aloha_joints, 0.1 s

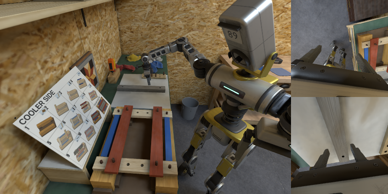R joints 64 115 -88 88 104 -79 6, 148 -628 105, -14 10 -99, -58 -81 0, 67. L joints 135 53 -104 98 -60 109 -106, 387 264 389, 0 0 -100, 46 -89 -1, 110. Torso joints 468. Base. Camera 729 268 737, -41 -69 -60, -85 52 -1
[2.364, 0.922, -1.818, 1.711, -1.042, 1.897, -1.846, 1.00, 1.120, 2.015, -1.541, 1.540, 1.808, -1.374, 0.105, 0.61, 0.468, 0.000, 0.000, 0.000]

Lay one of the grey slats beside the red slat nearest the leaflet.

[2.363, 0.920, -1.818, 1.709, -1.042, 1.896, -1.846, 1.00, 1.125, 1.977, -1.537, 1.496, 1.796, -1.342, 0.104, 0.61, 0.468, 0.000, 0.000, 0.000]
